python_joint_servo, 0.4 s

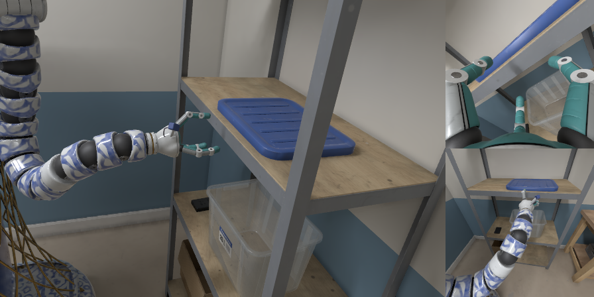R joints 61 -2 5 36 76 -20 121, 598 -468 539, 100 1 6, 6 -35 -93, 104, tips 0 -58 147, 52 31 146, -52 31 146. Torso joints 704. Camera 244 -1353 972, 37 82 -44, 92 -36 11
arm.servo_j([1.058, -0.036, 0.084, 0.622, 1.322, -0.353, 2.106])
arm.gripper.move(0.104)
arm.move_thumb(0.000, -0.058, 0.147)
arm.move_index(0.052, 0.031, 0.146)
arm.move_middle(-0.052, 0.031, 0.146)
torso.move(0.704)

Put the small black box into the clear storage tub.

arm.servo_j([1.007, -0.079, 0.229, 0.595, 1.480, -0.280, 1.399])
arm.gripper.move(0.101)
arm.move_thumb(0.000, -0.059, 0.147)
arm.move_index(0.050, 0.029, 0.146)
arm.move_middle(-0.051, 0.030, 0.147)
